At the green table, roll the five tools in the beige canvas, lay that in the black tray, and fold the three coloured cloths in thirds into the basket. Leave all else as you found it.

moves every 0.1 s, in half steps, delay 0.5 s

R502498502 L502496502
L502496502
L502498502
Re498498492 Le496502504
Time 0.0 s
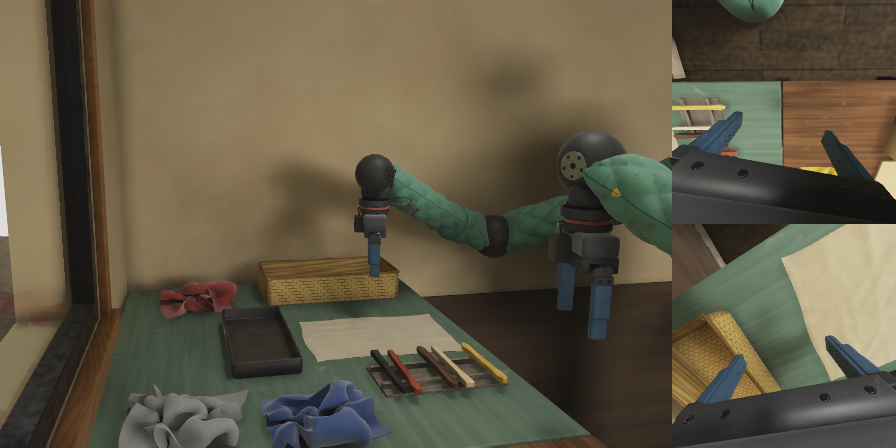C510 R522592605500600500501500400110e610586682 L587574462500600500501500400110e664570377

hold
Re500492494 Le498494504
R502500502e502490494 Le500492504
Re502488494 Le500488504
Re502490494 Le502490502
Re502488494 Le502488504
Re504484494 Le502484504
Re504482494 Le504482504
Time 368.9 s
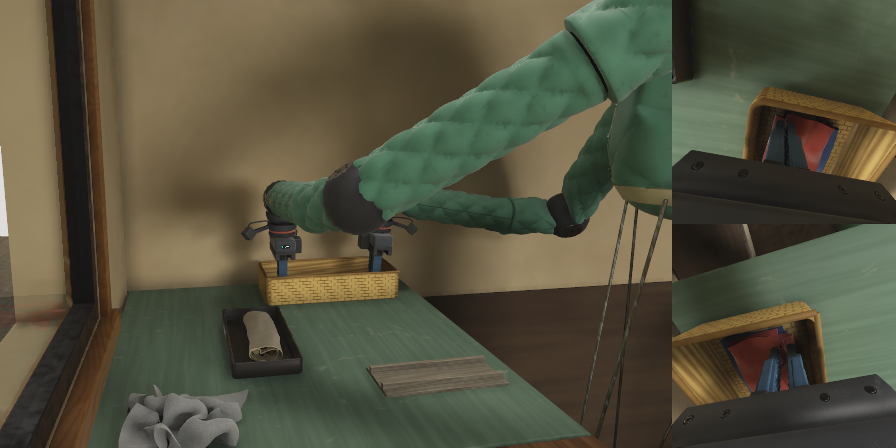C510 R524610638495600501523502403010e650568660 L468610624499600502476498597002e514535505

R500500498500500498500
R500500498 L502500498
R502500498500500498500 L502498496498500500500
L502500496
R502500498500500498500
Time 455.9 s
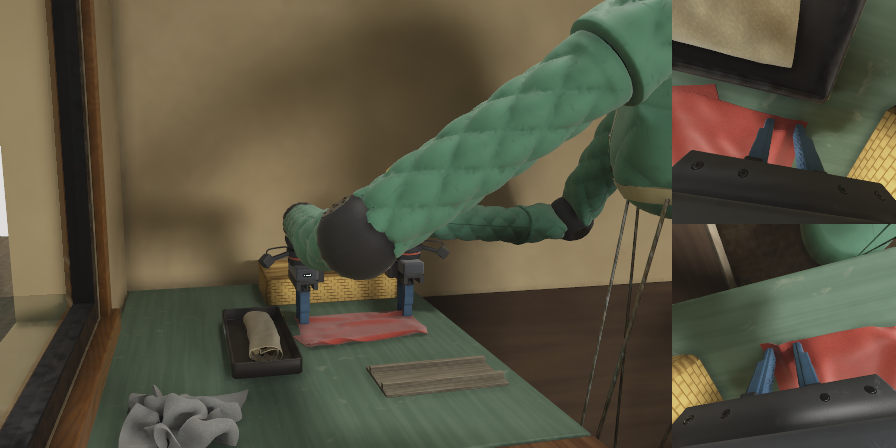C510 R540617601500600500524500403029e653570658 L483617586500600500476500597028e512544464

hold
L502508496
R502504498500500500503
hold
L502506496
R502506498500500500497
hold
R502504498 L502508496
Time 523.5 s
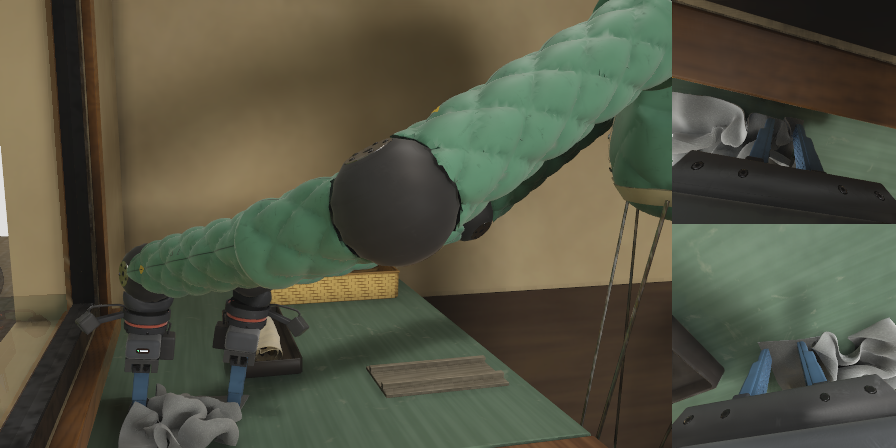C510 R462616486485599497507498400037e568551569 L427616478488599497475500597027e520520396

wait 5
R502504502
hold
hold
R502502500
hold
hold
hold
hold
R502504502
hold
R502502502
hold
hold
hold
R502504502
hold
hold
R502502502
L502506500
hold
L504504500
R502504502
L504504500500500500503
hold
R502502502
L502504500498500502497
hold
hold
R502504502
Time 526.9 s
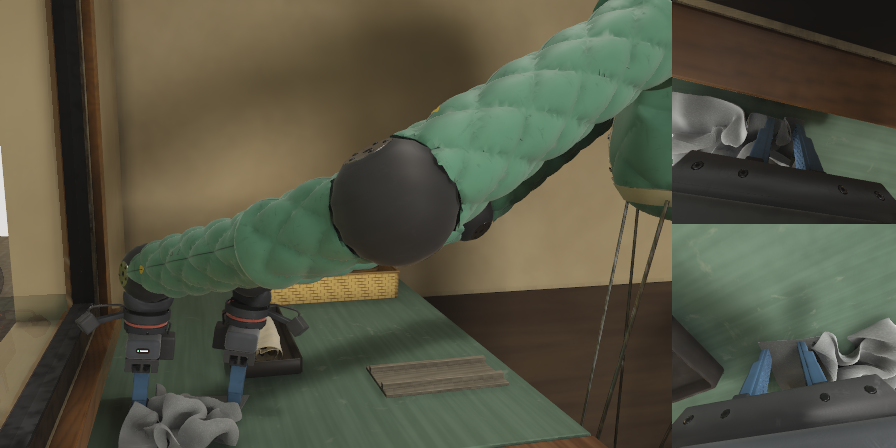C510 R462616486485599497507498400037e568551569 L427616478488599497475500597029e520520396

hold
hold
R502502502
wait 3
R502504502
hold
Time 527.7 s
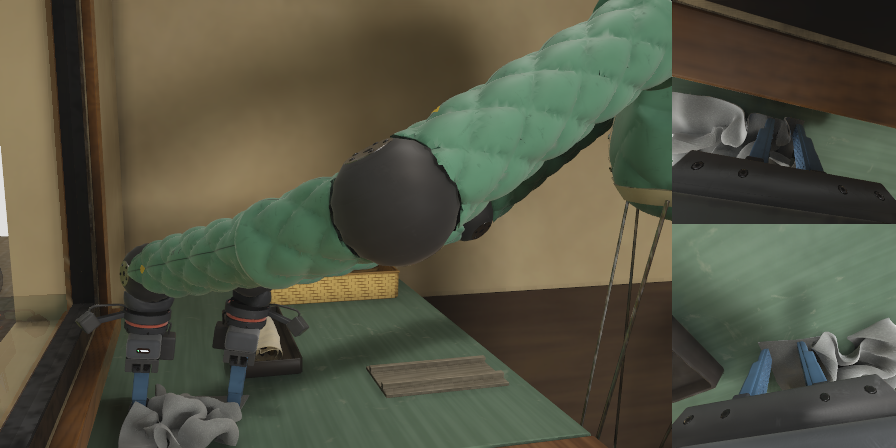C510 R462616486485599497507498400037e568551569 L427616478488599496475500597026e520520396

R502502502498500500496 L504504500500500500497
hold
R502504502498500500497
hold
R504502502500500502496 L504504500500502500497
L504504500500502500497
R502504502498500500497 L504504502500500500500
hold
R502502502498500500496 L504504500500500500496
hold
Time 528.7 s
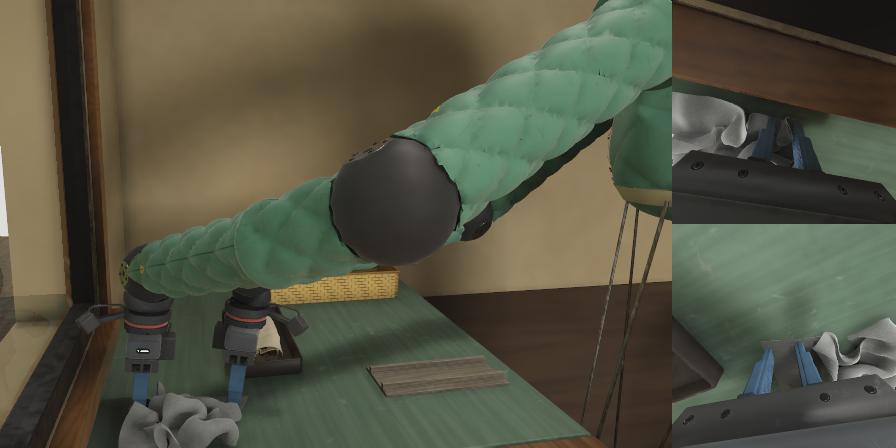C510 R462616486485599496507497400026e568551569 L427616478488599497475500597021e520520396

R502502502500500500496 L502506502500500500496
L502504502
R502504502500500500497
hold
R504502502500500500496 L504504502500500500496
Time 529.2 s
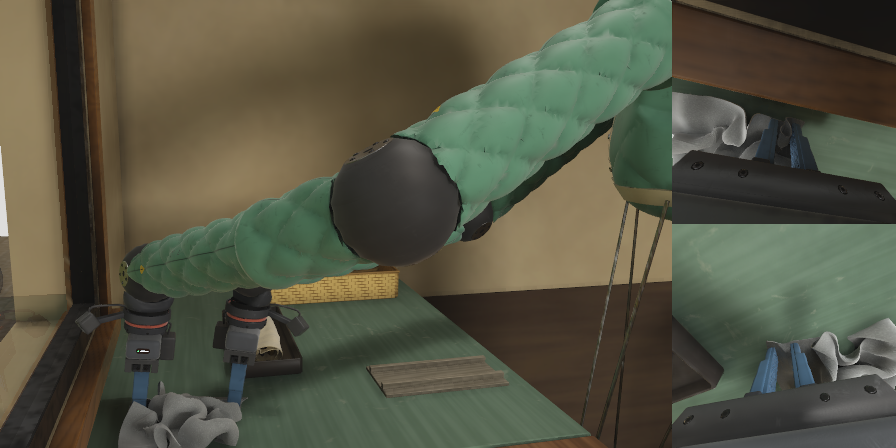C510 R462616486485599496507497400019e568552570 L427616478488599497475500597018e520520396

hold
R502504502498502500497 L504504502500500500497
hold
R502502502500500500497 L504504502500500502497
L504504502500500500497
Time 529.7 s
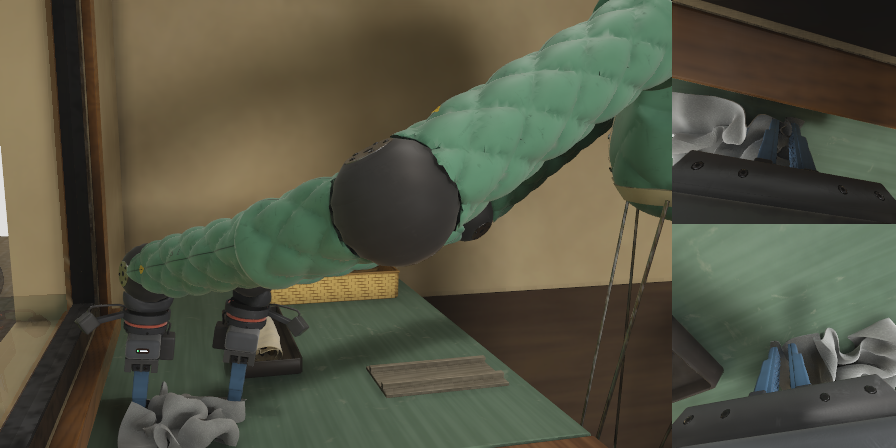C510 R462616486485599496507498400008e568551569 L427616478488599497475500597013e520520396

L504504502500502500497
R502504504500500500505
L504504502500500500497
hold
R502502504
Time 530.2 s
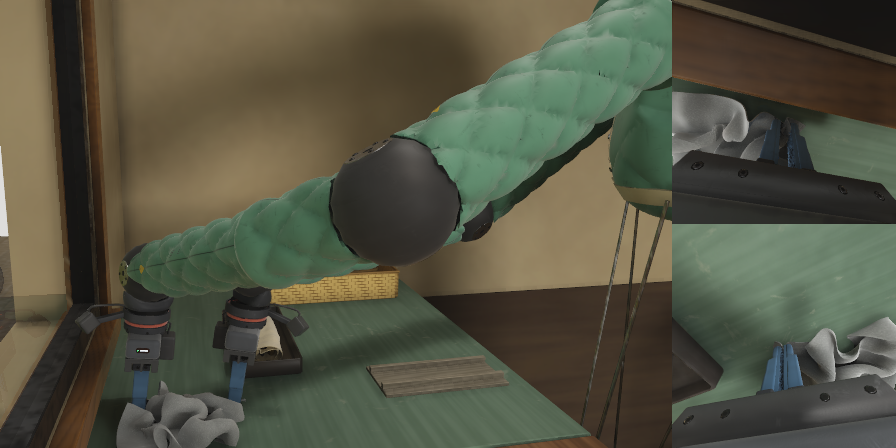C510 R462616486485599496507497400002e568552569 L427616478488599496475500597011e520520396

hold
hold
R504500502
R502498502 L502500502
R502494502 L502496502
R504488502 L504490502
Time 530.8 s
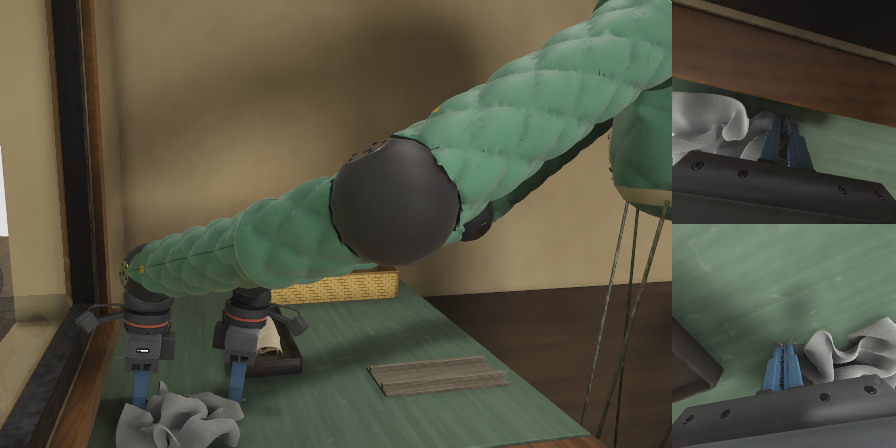C510 R462616486485599496507497400002e568552569 L427616478488599496475501597011e520520396

R506474504500500502500 L506476500502500500497
R510456504 L506460500
R514436503500498504500 L508442500500500502497
R520420501498496506500 L510428500
R522414503498496506500 L510422500500502500497
R524414505500496506500e489486521 L512424499
R524418505500496506500e489484521 L512428501
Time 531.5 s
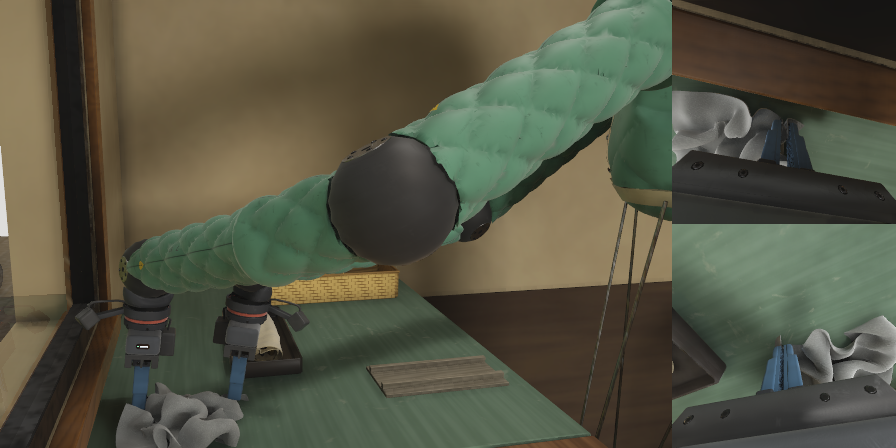C510 R463612487484599496507497400002e568552572 L427613478488599497475500597009e520519394

R526424507500496506500e491488520 L514432503502500498505
R530426507498496508500e495494520 L518432503
R536422508498496508500e497494524 L522430505
R540422508498496508500 L524430505
R542422508500496508500 L526432505500500498500
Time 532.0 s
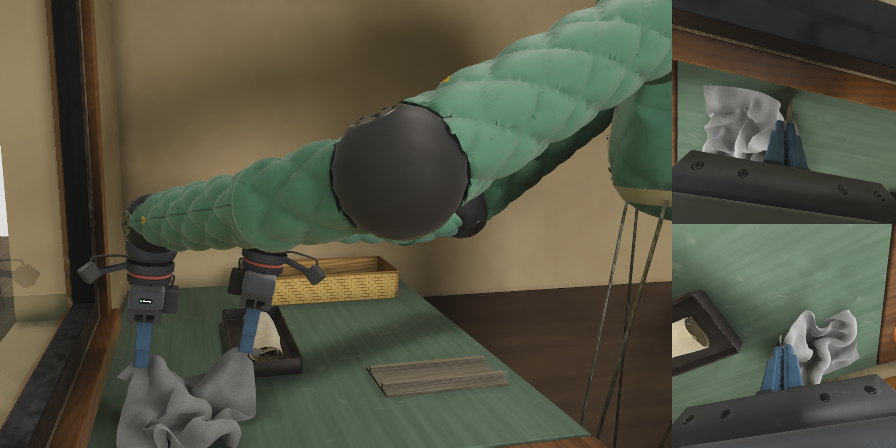C510 R468591487479598495511497401002e568551581 L430594478488599497476500597002e521511388

R547424512500494508500 L530432507
R549422512500494508500 L532430509
R551422516500494510500 L535428510500500498500
R555418516500494510500e495488530 L541426514500500496500
R559418519500494510500 L547428518500500496500
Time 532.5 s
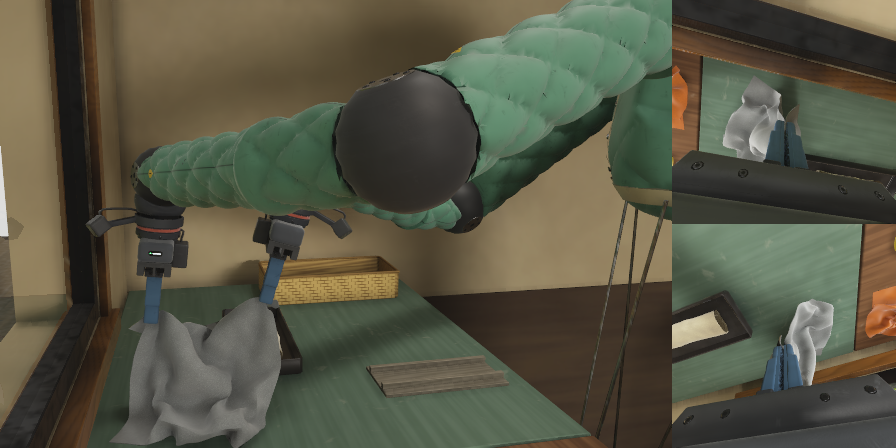C510 R477572489472596493515497401002e569551589 L435577478489599498476499597003e522505383

R561418525500492510500 L549426520500500496500
R563428525500494510500 L551434524502500496500
R561444525500496508500 L551446524502500496500
R557458523500498506500 L551462524500500496500
R553470524498498504500e507500526 L547470522e492494506
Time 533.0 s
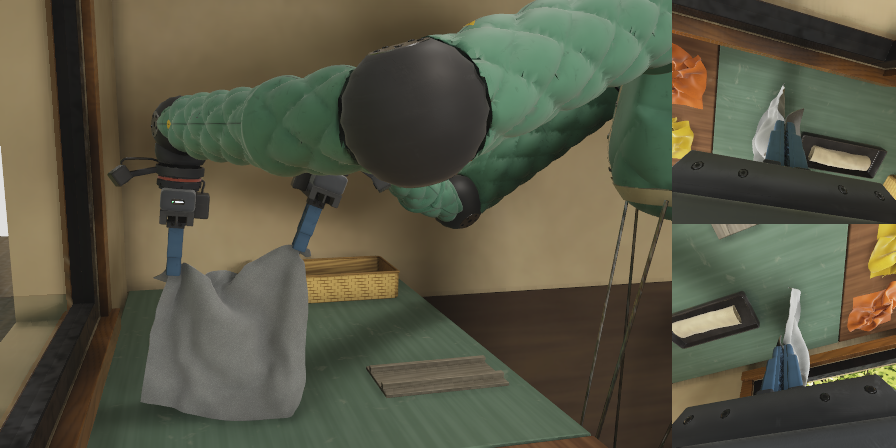C510 R490551493463593491520499402002e569550598 L444559481490600498476499597003e523499380

R551478524498500502500e502486540 L545476524500500498500
R551480526500500502500e492470552 L545478524
R549484526500500502500e489460557 L547484526500500498500
R545490524e490462552 L543488522500500498500
R531494515e494472534 L529492515
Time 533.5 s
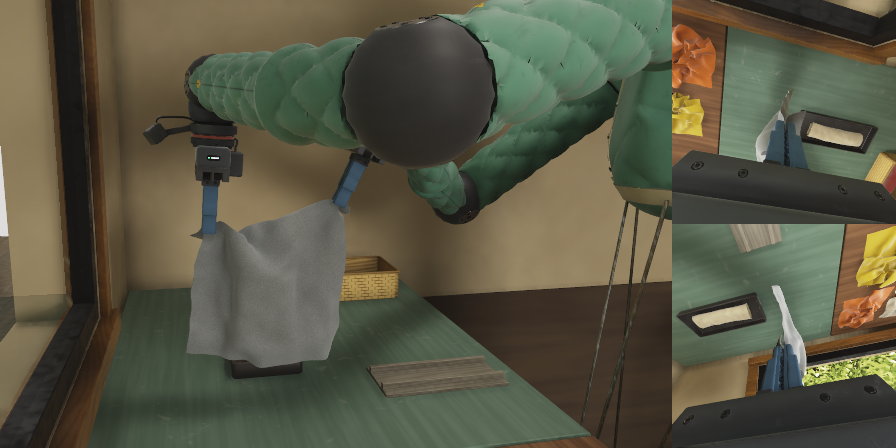C510 R505538500457590490524500403002e571550607 L456547487493600499476500597003e523496379

R512496505 L512496505
hold
hold
hold
hold
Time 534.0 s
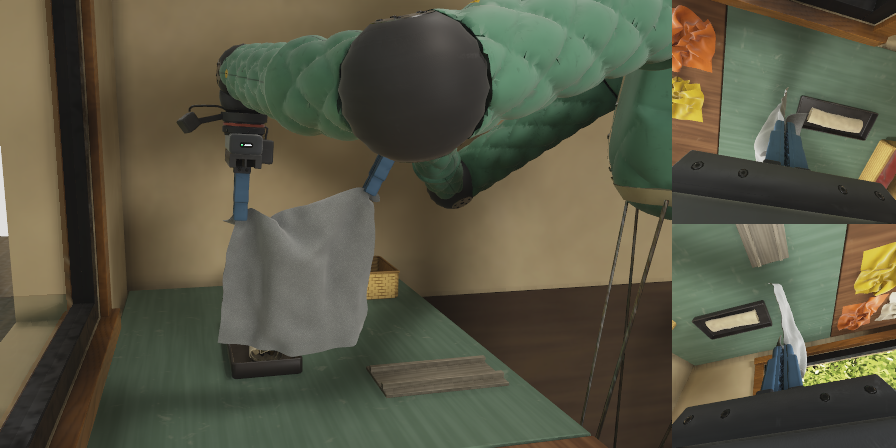C510 R516535505456589489524500403002e569542620 L466543493494600499476500597003e522495379

L504496504
R504498502 L504496504
hold
hold
hold
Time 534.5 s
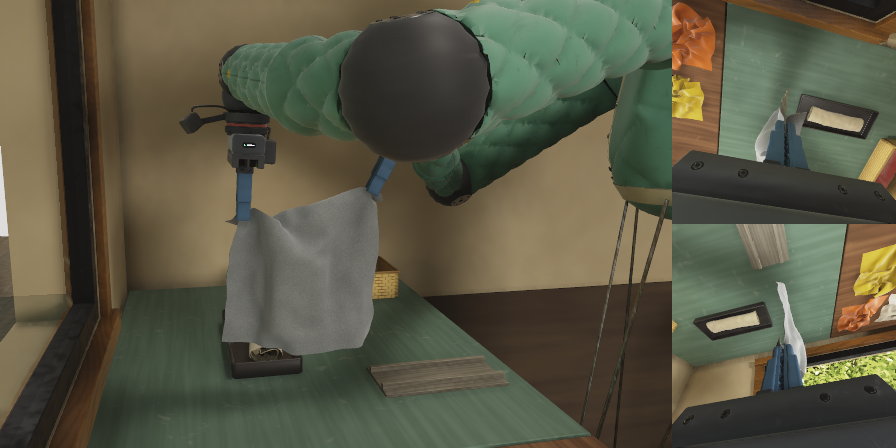C510 R516535505456589489524500403002e569541620 L466544493495600499476500597003e522495379

hold
hold
hold
hold
R535498528498500504500e502472552 L529504527
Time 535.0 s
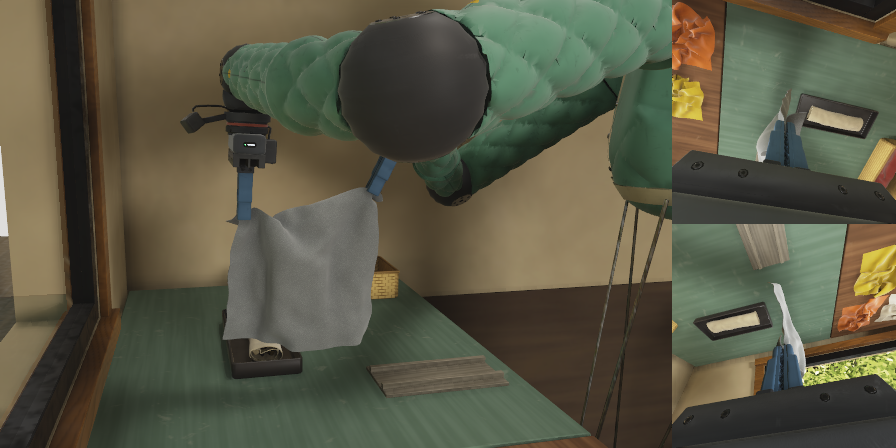C510 R516535505456589489524500403002e570541620 L466544493494600499476500597003e522495379

R567500557498500506500e522472587 L554512554
R581502574498498506500e544492592 L569518569500500500500
R579506571498498504500e553512574 L565518565
R571508563500500504500 L559522555500500498500
R565512557 L552522552
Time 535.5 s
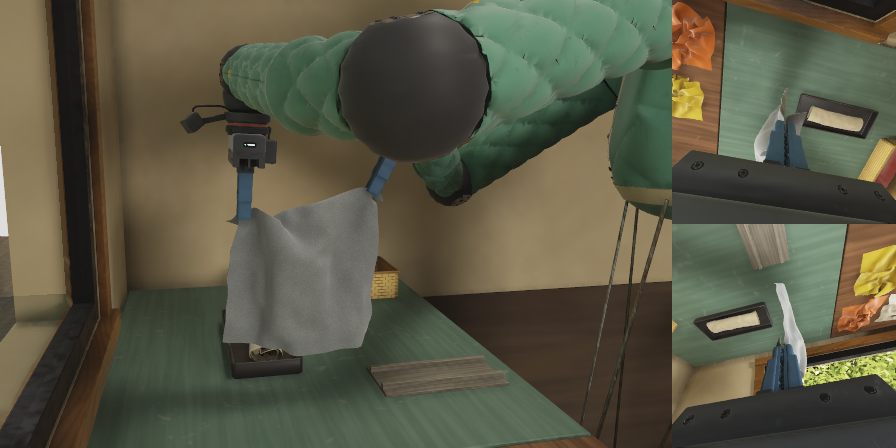C510 R518535507455589489524500403002e570540623 L468544494495600499476499597003e521496380

R562516551500500500500 L548522550
R562518551 L550524550
R560520551 L546526546
R556524550e563504557 L544528546
R548526544e558502551 L536530540
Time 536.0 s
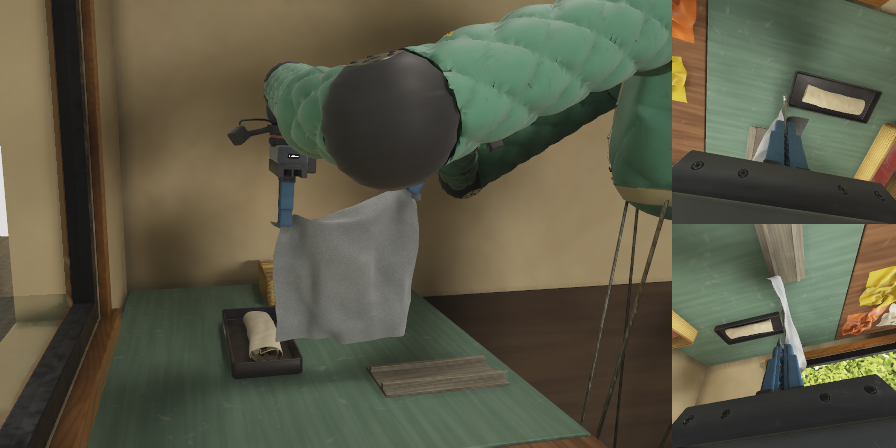C510 R537537524451586488524500403002e582541643 L483550510495600499476500597003e517504389

R538526536e552504544 L526530533
R527530527e545506532 L515534523
R519532519502500496500 L507538518
R513530515502500494500 L501536514
R509526518502500494500 L499530514
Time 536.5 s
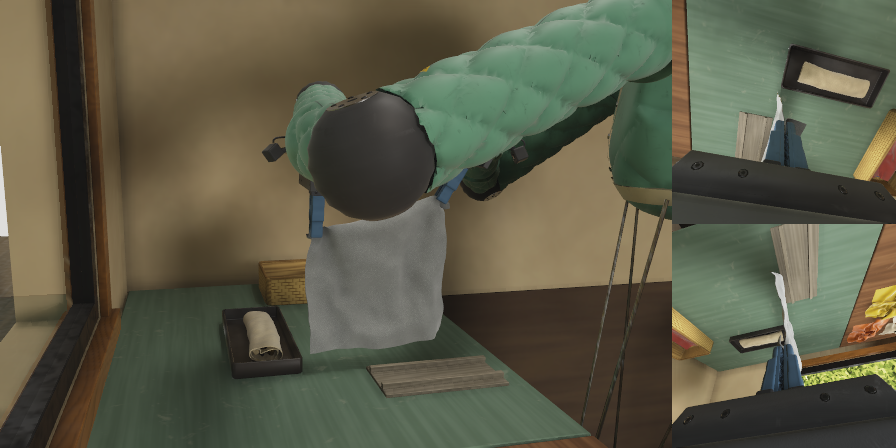C510 R550543537451586488524500403002e598543657 L495557523496600499476500597003e514512399

R503520524502500494500 L495522518
R499512528 L491516524
R498508536500500496500 L489512533
R496506542500500494500 L488508539
R494502550502500494500 L486504545
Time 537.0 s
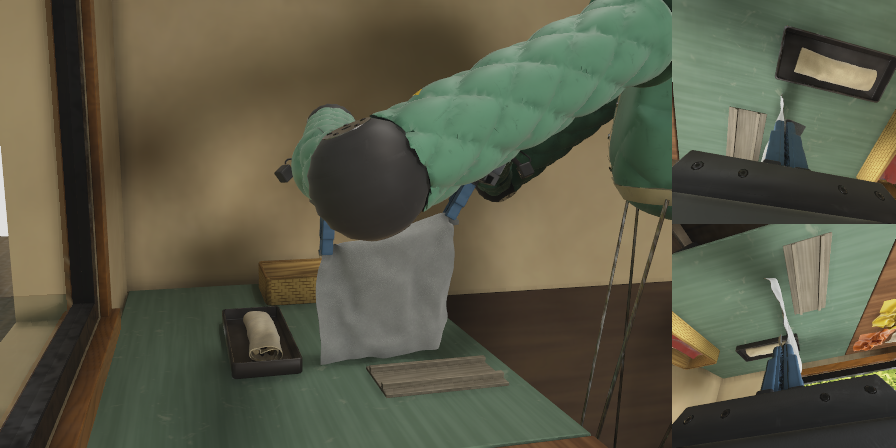C510 R554552542454588489524500403002e607545663 L497567528496600499476500597003e514518404

R492500550502500494500 L484502545
R496496534 L487500529
hold
hold
R506496498
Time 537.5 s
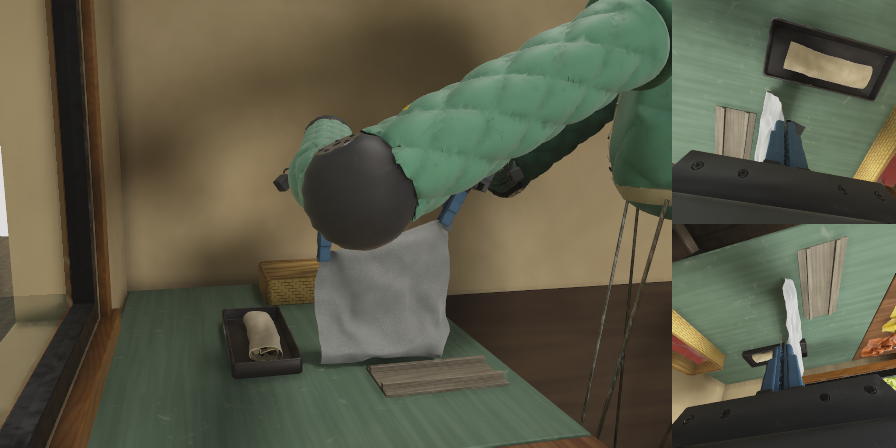C510 R552555552457590489524500403002e615542671 L496570537497600499476500597003e511521413

hold
Re506508496
Re517530485
Re525546475
Re527552469
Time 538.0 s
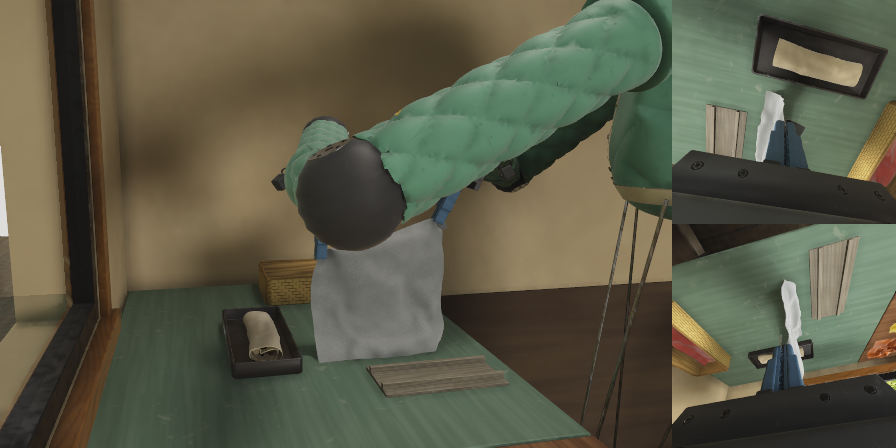C510 R550556556458590489524500403002e617540674 L494570541496600499476500597003e510522416

Re527552467
Re526550465
Re524546465
hold
hold
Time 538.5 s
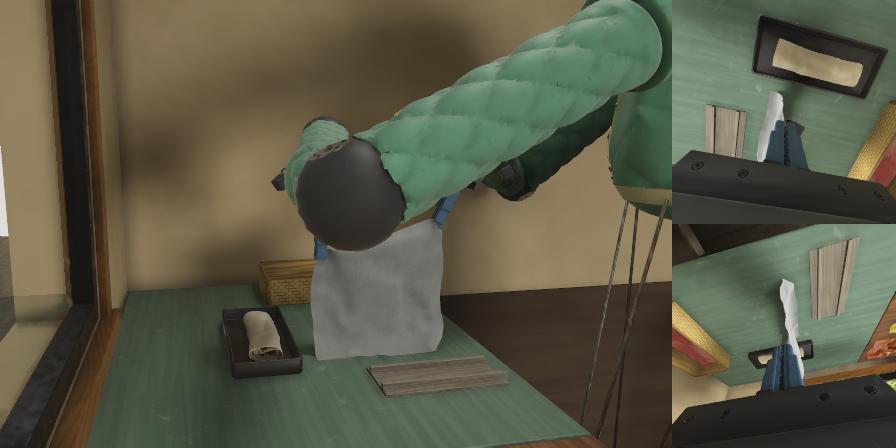C510 R550556556459590489524500403002e622548669 L494570541496600499476500597003e510522416

hold
hold
hold
R502496510 L494498508
R501496518 L493498516
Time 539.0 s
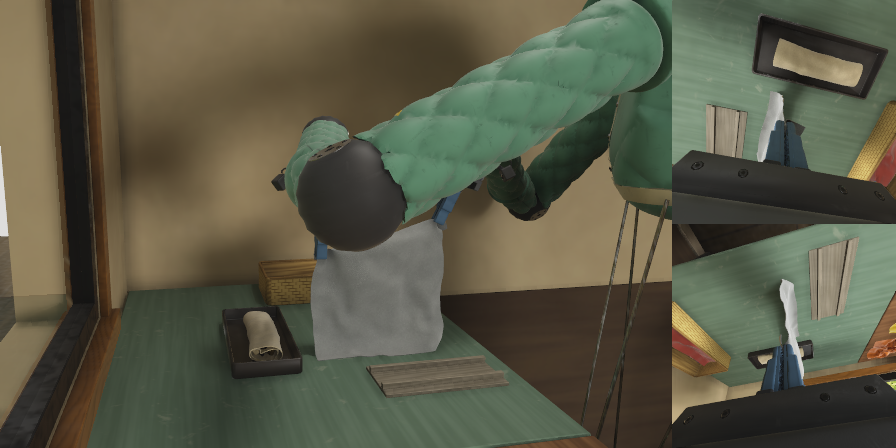C510 R550556556459590490524500403002e626557663 L494570541496600499476500597003e510522416

R499496524 L493498520
R499496524500500498500 L493500520498498504500
R497496524 L491500520
R497496522502500498500 L491500520
R497498522 L493498520
R497498522 L493498518
R499498522500500498500 L493498518
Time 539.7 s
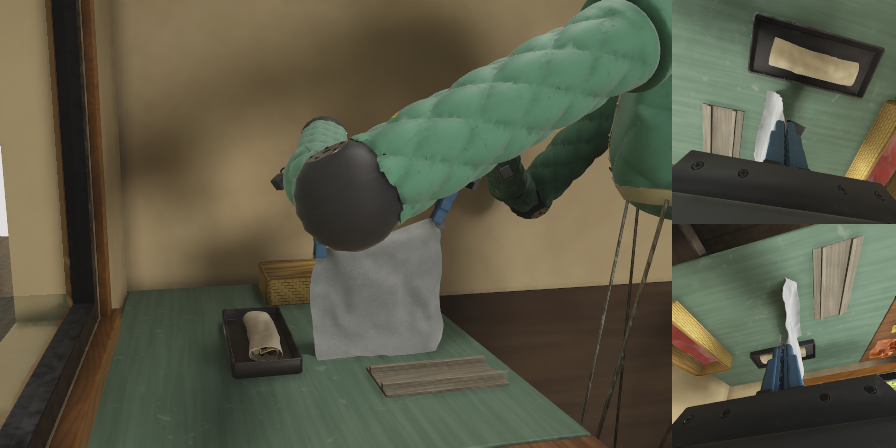C510 R549556560459590490524500403002e629556666 L494571544496600499476500597003e509523421

R499498522 L493500520
R497498524 L493500522
R497498522 L493498518498500504500
R499496514 L494498510
hold
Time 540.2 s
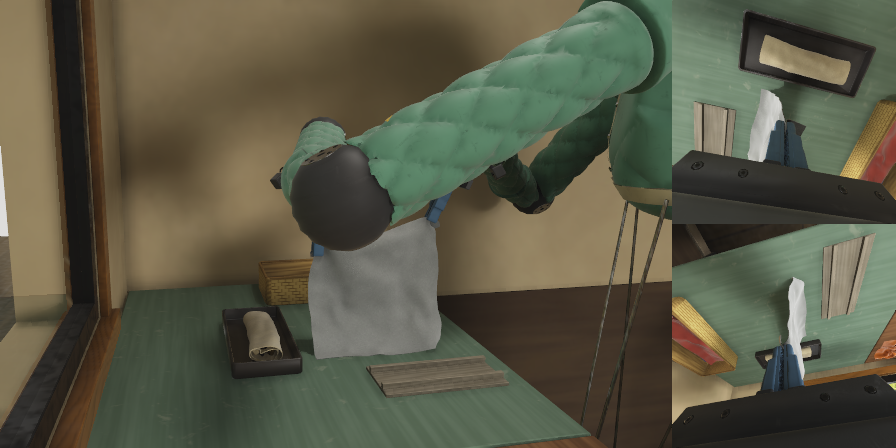C510 R548556565460591490524500403002e632553670 L492571550495600499475500597003e507524426

L498498498
hold
hold
hold
hold
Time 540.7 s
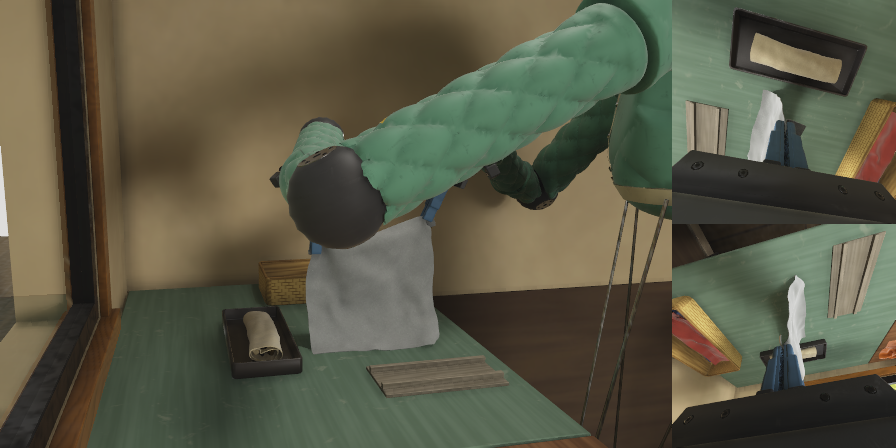C510 R547557570460591490524500403002e634551672 L491571555494600498475500597003e506525431

hold
R500496504500500498500 L496498504
R498498510 L495498512500500500500
R497498516502500498500 L495498516
R497498520 L495500518
R495498522500500498500 L495500518
R495502522500500496500 L495500520
